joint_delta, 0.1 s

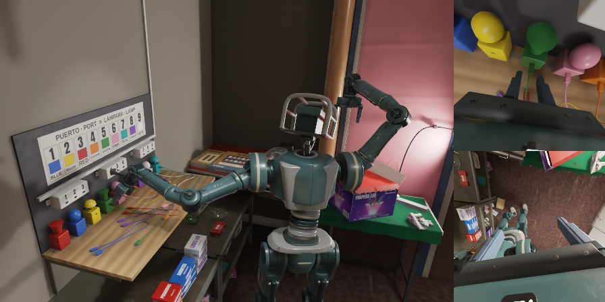R joints 2 143 34 90 -31 111 -152, 303 -286 415, 0 0 -100, 0 -100 0, 110. L joints 121 120 -91 67 55 -71 15, 107 880 83, 18 58 -80, 95 -30 -1, 30. Torso joints 497. Base. Camera -1227 399 827, 94 -4 -35, -4 -100 0

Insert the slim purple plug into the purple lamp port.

L495515503545453464604500 B500500500
